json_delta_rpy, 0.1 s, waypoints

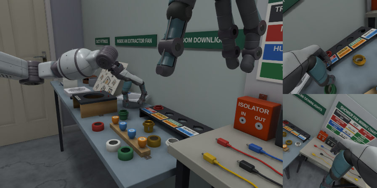R 552 -369 356, 0 0 -100, 100 0 0, 119, tips 21 -14 152, 30 130 154, 6 130 155. L 760 235 100, 3 0 -100, -100 5 -3, 44, tips 21 -26 153, 30 -90 155, 5 -91 154. Base. Camera 332 -561 379, 49 83 -25, 86 -50 1

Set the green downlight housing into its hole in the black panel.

{"right": {"position": {"x": -0.5, "y": 0.5, "z": 0.5}, "rotation": {"roll": -0.1, "pitch": -0.1, "yaw": 0.0}, "thumb": {"thumb_x": -0.1, "thumb_y": 0.1, "thumb_z": 0.0}}, "left": {"position": {"x": -30.9, "y": 43.9, "z": -6.4}, "rotation": {"roll": 0.0, "pitch": 0.3, "yaw": 7.6}, "thumb": {"thumb_x": 0.1, "thumb_y": -0.1, "thumb_z": 0.0}, "index": {"index_x": 0.0, "index_y": 0.7, "index_z": 0.0}, "middle": {"middle_x": 0.0, "middle_y": -0.2, "middle_z": 0.0}}, "base": {"forward": -0.3, "left": 0.4, "turn_left": 0.0}}
